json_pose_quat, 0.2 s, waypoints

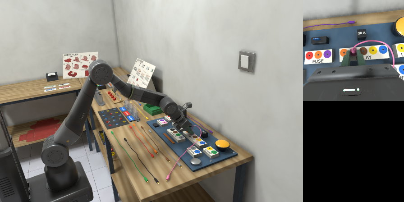R 732 -175 849, 57 -5 -82, -10 -99 0, 20. Base. Camera 52 -1012 1483, 44 81 -38, 87 -49 -6
{"arm": {"position": [0.732, -0.175, 0.849], "rotation": [0.013, 0.953, -0.049, 0.300], "gripper": 0.020}, "base": [0.000, 0.000, 0.000]}

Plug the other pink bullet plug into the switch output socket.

{"arm": {"position": [0.712, -0.172, 0.878], "rotation": [0.014, 0.954, -0.048, 0.296]}}
